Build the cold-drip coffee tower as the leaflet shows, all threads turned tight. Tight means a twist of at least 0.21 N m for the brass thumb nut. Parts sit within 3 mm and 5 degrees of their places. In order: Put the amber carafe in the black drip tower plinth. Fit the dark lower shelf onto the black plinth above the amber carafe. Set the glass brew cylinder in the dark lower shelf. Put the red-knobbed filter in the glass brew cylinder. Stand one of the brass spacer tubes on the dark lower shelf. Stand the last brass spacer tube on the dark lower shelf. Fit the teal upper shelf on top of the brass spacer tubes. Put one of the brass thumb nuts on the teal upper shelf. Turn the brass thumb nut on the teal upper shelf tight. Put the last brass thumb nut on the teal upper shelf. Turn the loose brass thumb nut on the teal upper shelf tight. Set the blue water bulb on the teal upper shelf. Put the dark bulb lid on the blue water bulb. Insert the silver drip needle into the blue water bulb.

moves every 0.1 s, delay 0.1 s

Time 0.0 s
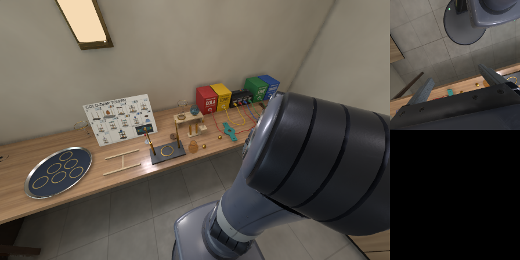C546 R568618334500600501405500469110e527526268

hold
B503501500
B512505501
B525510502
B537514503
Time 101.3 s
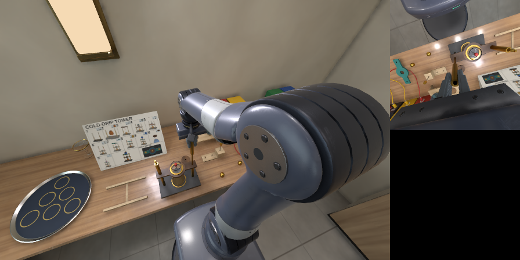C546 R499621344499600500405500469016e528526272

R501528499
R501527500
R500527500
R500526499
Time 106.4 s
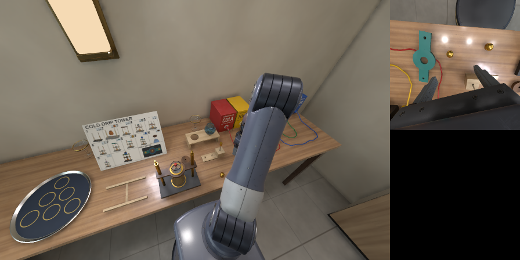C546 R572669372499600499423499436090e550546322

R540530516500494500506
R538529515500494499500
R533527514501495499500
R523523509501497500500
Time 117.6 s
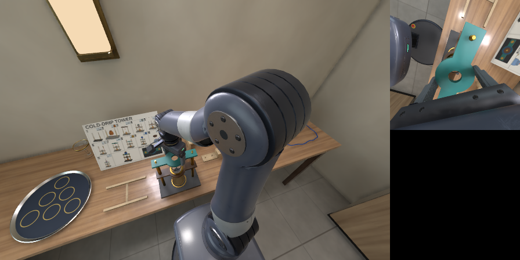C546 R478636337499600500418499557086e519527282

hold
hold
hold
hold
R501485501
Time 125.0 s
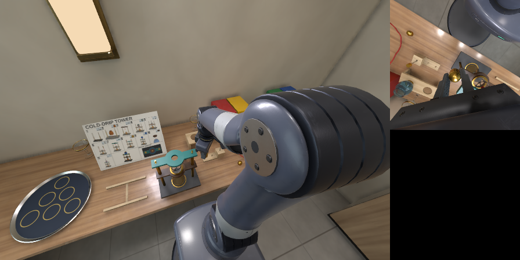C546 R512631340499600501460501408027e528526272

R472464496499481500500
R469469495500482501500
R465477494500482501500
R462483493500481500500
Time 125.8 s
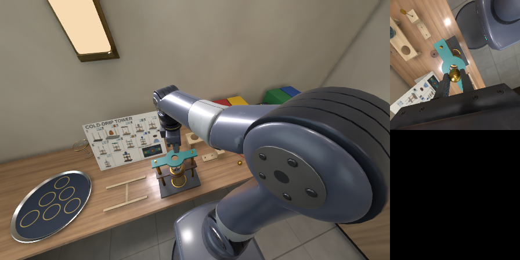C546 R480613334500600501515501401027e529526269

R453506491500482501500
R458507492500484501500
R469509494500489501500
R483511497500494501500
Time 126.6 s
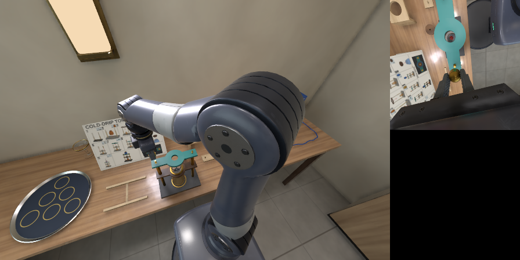C546 R458618330499600500543500410027e517527279

hold
hold
hold
R502499500
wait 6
R501507500
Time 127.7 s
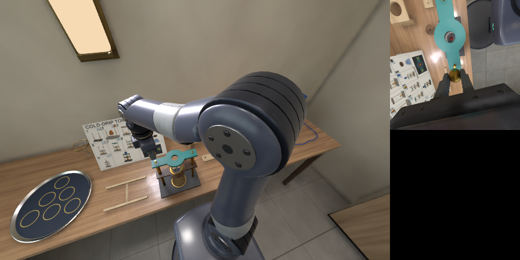C546 R458618330499600500543500410027e518527279

R501515500
R501518501
R501518500
R501513500
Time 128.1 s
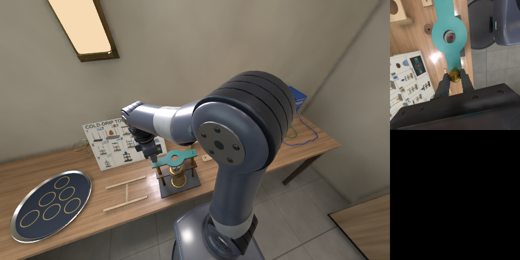C546 R458625330499600500543500410027e516528281

R501508500
R502506500
R501505500
R501505500
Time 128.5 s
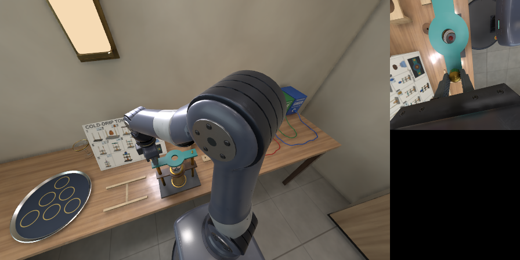C546 R458629330499600500543500410027e514528282

R501505500
R501504500
R501503500
hold
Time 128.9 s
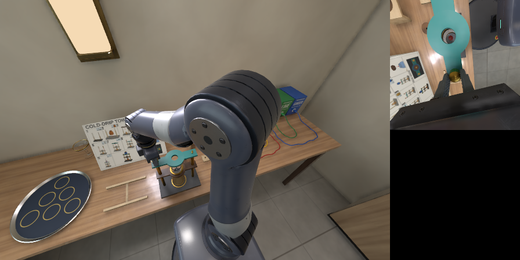C546 R458631330499600500543500410027e513528283

hold
R501500500500522500500
R501500500500544500500
R501500500500552500500
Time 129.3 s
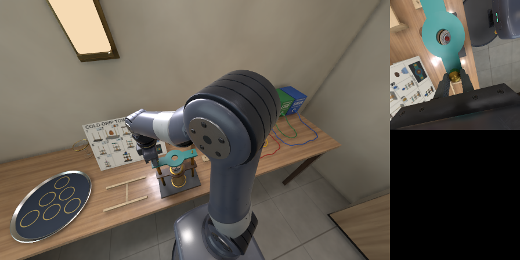C546 R458631330499600500522500403027e513528283

R501500500500553500500
R501500500500553500500
R501500500500553500500
R501500500500552500500
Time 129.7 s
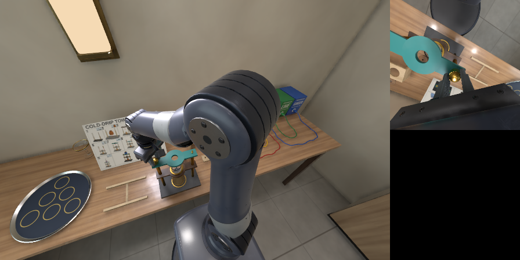C546 R458631330499600500446500416027e513528283

R501500500500553500500
R501500500500553500500
R501500500500554500500
R501500500500553500500
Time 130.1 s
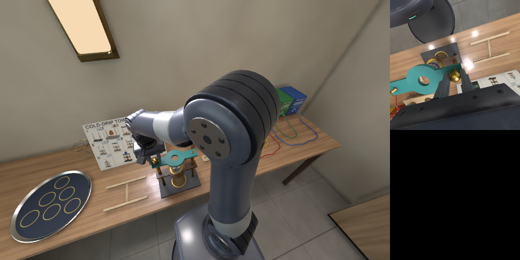C546 R458631330499600500402499478027e513528283

R502500500500553500500
R502500500500553500500
R502500500500553500500
R502500500500553500500
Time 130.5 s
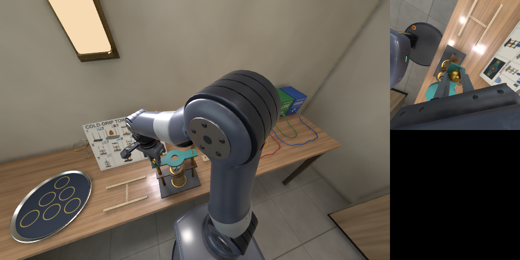C546 R458631330499600500416499555027e513528283

R502500500500552500500
R502500500500553500500
R502500499500554500500
R502500499500553500500
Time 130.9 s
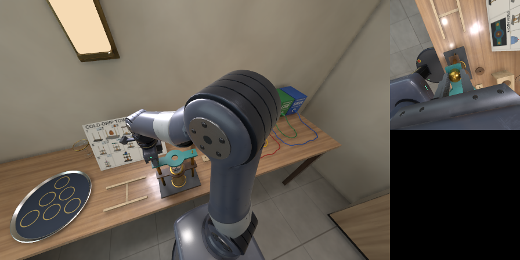C546 R458631330499600500480500598027e513528283

R502501499500549500510
R502501499500531500509
hold
hold
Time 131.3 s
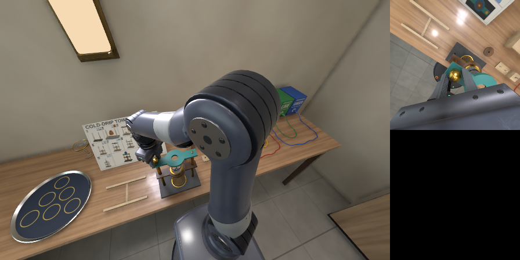C546 R458632330499600500536500593036e513528283

R500499501500496500500
R500499501500478500500
R501499500500458500500
R501499500500448500500
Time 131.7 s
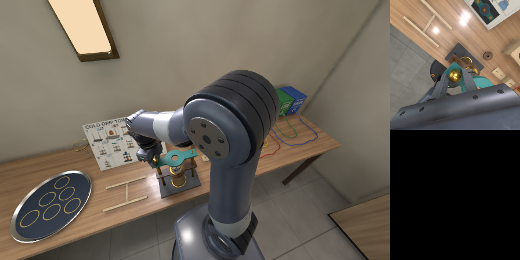C546 R458632330499600500515500599036e513528283

R501500500500446500500
R501500500500447500500
R501500500500447500500
R500499500500446500500
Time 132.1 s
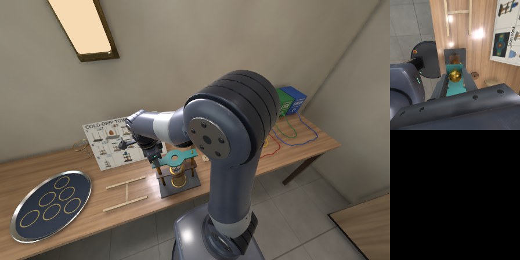C546 R458632330499600500440499580036e513528283

R500499500500446500500
R501500500500447500500
R501500500499446500500
R501499500499447500500
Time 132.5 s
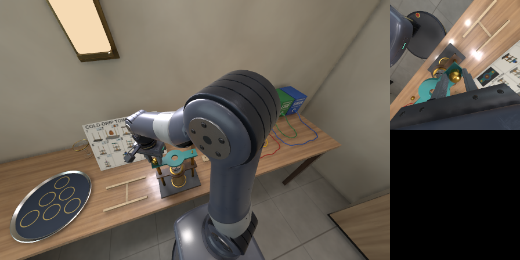C546 R458632330499600500401499512036e513528283

R501499500500447500500
R501500500500446500500
R501500500500446500500
R501500500500446500500
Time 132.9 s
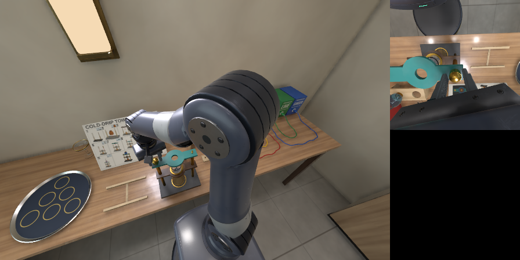C546 R458632330499600500422500437036e513528283

R501499499500447500500
R501499499500447500500
R501500500500447500500
R501500500500447500500
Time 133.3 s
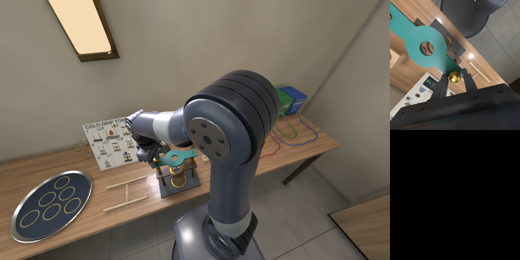C546 R458632330499600500491500400036e513528283

R501500500500447500500
R501499500500446500500
R501499500500446500500
R501499500500447500500
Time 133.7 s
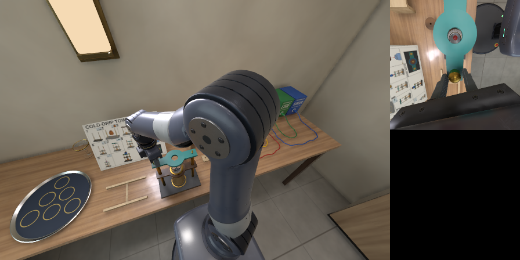C546 R458632330499600500565500424036e513528283

R501500500500447500500
R501500500500446501500
R501500500500446501500
R501499500500447500500
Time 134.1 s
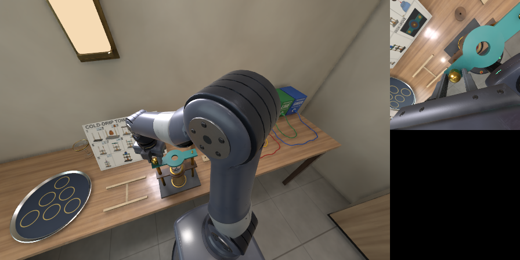C546 R458632330499600500600501493036e513528283

R500499500500450500500
R500500500500469500500
R501500500500489500500
hold
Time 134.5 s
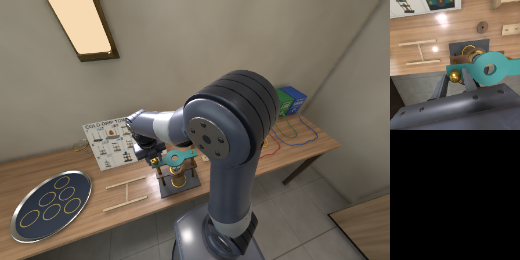C546 R458632330499600500587501549036e513528283

R501499500500500500479
hold
hold
hold
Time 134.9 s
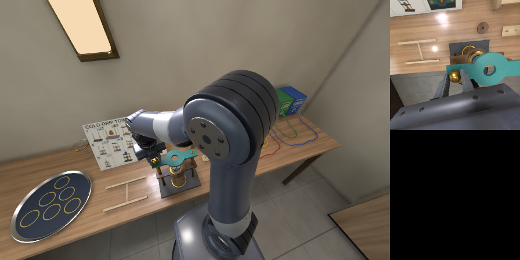C546 R458632330499600500587501550027e513528283

hold
hold
R501500500500523500500
R501500500500545500500
R501500500500553500500
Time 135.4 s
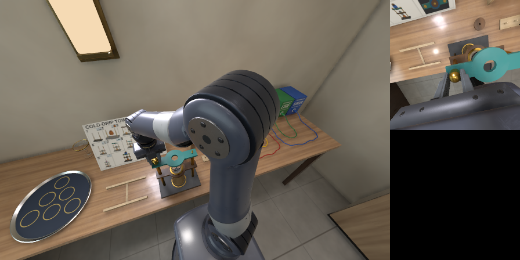C546 R458632330499600500596501528027e513528283

R501500500500553500500
R501500500500553500500
R501500500500553500500
R501500500500554500500
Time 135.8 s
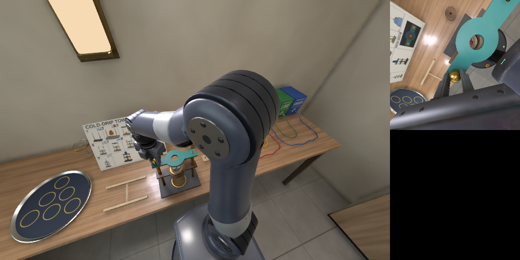C546 R458632330499600500588501452027e513528283

R501500500500554500500
R501500500500554500500
R501500500500553500500
R501500500500554500500
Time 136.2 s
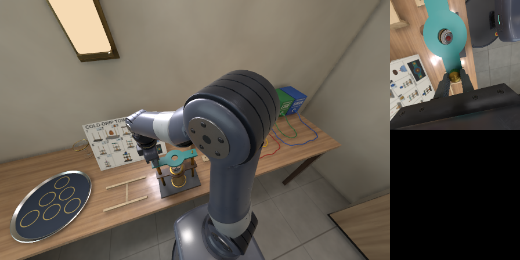C546 R458632330499600500526500403027e513528283

R501500500500554500500
R501500500500553500500
R501500500500553500500
R501500500500554500500
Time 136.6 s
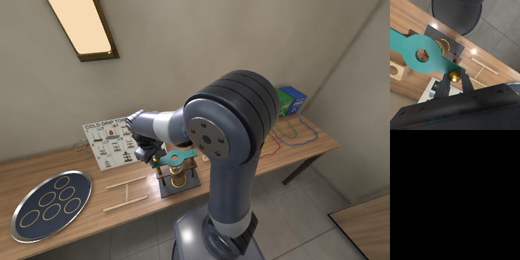C546 R458632330499600500449500414027e513528283

R501500500500553500500
R501500500500554500500
R501500500500554500500
R501500500500553500500
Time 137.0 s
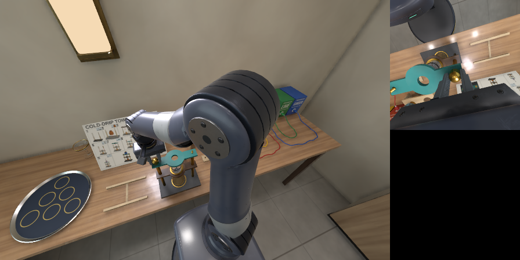C546 R458632330499600500403499477027e513528283

R501500500500554500500
R501500500500553500500
R501500500500553500500
R501500500500553500500
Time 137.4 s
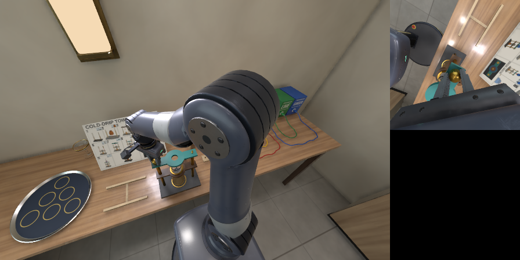C546 R458632330499600500415499553027e513528283

R501500500500554500500
R501500500500554500500
R501500500500554500500
R501500500500554500500
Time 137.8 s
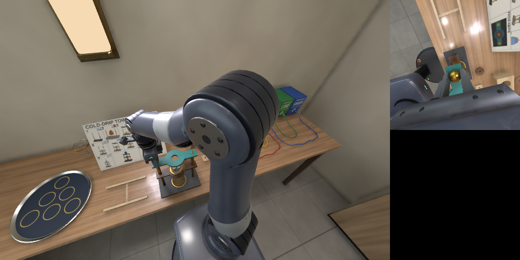C546 R458632330499600500479500598027e513528283

R501500500500550500510
R501500500500532500509
hold
hold
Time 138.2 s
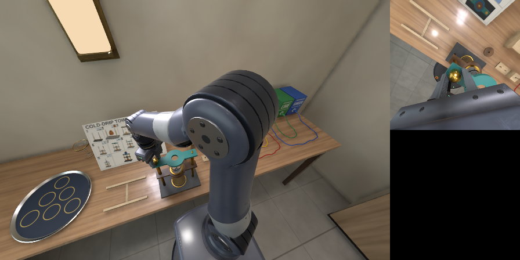C546 R458632330499600500537500593036e513528283

R501499499500496501500
R501499500500478501500
R501500500500458500500
R501500500500449500500
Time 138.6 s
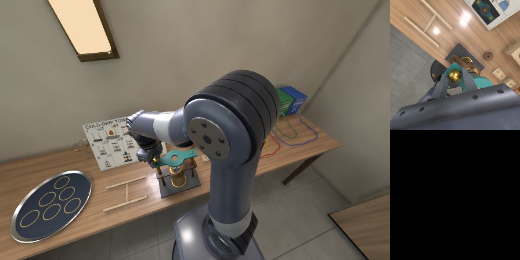C546 R458632330499600500515500599036e513528283

R501499500500446500500
R501499500500446500500
R501500500500446500500
R501500500500447500500
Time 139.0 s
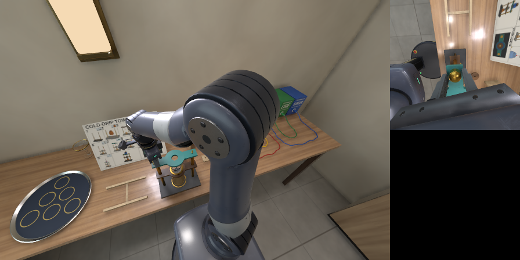C546 R458632330499600500440500580036e513528283

R501500500500447500500
R501499500500446500500
R501499500500447500500
R501499500500447500500
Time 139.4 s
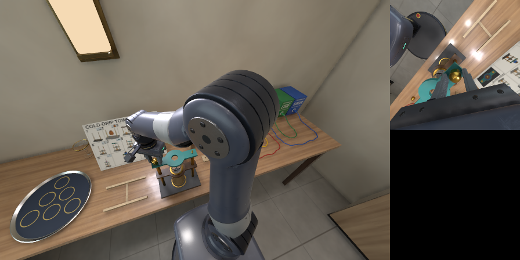C546 R458632330499600500401499513036e513528283

R501500500500446500500
R501500500500447500500
R501500500500447500500
R500499500500447500500
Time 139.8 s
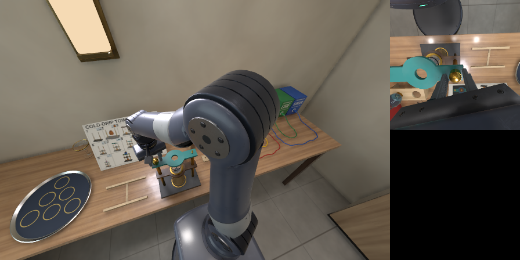C546 R458632330499600500422500438036e513528283

R500499500500446500500
R501500500500447500500
R501500499500446500500
R501500499500447500500
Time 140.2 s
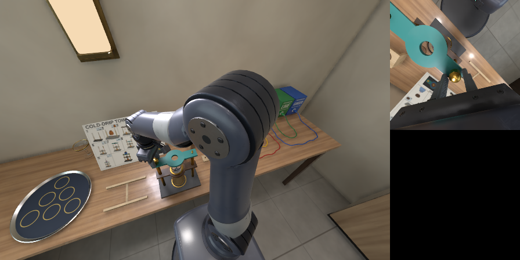C546 R458632330499600500490500400036e513528283

R501499500500447500500
R501499500500446500500
R501499500500446500500
R501500500500447500500
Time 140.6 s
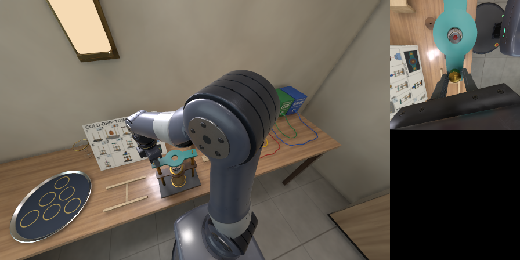C546 R458632330499600500565501424036e513528283

R501500500500447500500
R501500500500446500500
R501499500500447500500
R501499500500447500500
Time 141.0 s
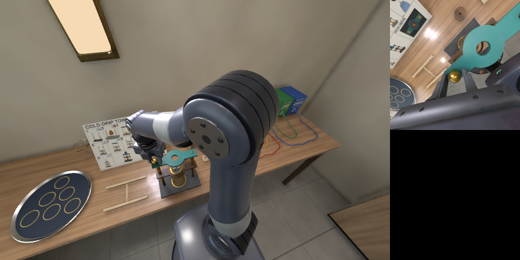C546 R458632330499600500600501493036e513528283

R501500500500450500500
R501500500500468500500
R501500500500488501500
hold
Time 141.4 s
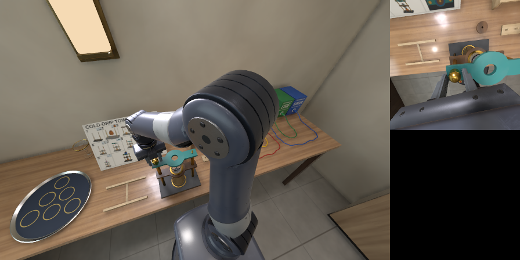C546 R458632330499600500587500549036e513528283

R501499500500500500479
hold
hold
hold
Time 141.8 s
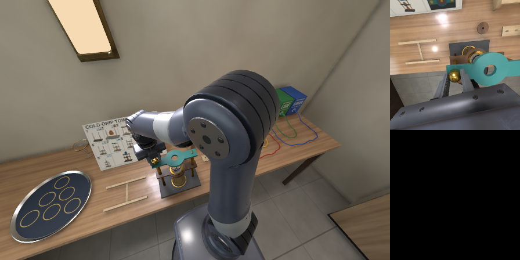C546 R458632330499600500587501549027e513528283

hold
hold
R501500500500523500500
R501500500500545500500
R501500500500553500500
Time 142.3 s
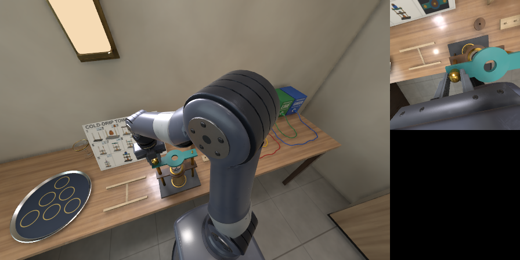C546 R458632330499600500596501528027e513528283

R501500500500553500500
R501500500500553500500
R501500500500553500500
R501500500500554500500
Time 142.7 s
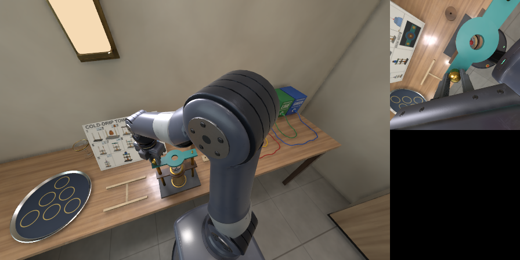C546 R458632330499600500588501452027e513528283

R502500500500554500500
R502500500500554500500
R502500500500554500500
R502500500500554500500
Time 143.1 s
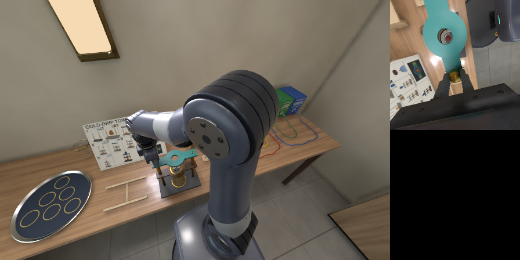C546 R458632330499600500526500403027e513528283

R502500500500553500500
R502500500500554500500
R502500500500554500500
R502500499500554500500
